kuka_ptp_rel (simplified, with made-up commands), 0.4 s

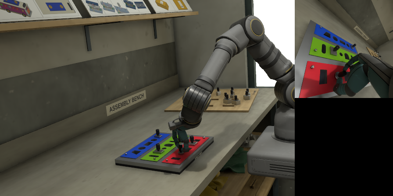R joints -32 31 36 102 -57 78 132, 345 298 35, 2 -4 -100, 77 -64 4, 13, tips 16 20 91, 15 55 92, 6 37 54. Torso joints 442. Base. Camera -129 1218 433, 52 -83 -21, -85 -51 -10

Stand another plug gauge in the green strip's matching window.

PTP_REL {A1 0.44, A2 -1.40, A3 0.44, A4 -0.44, A5 0.94, A6 0.88, A7 -1.48}
GRIP(12.6)
SET_thumb({thumb_x 0.0, thumb_y 2.4, thumb_z 0.2})
SET_middle({middle_x 0.0, middle_y 0.0, middle_z 4.3})
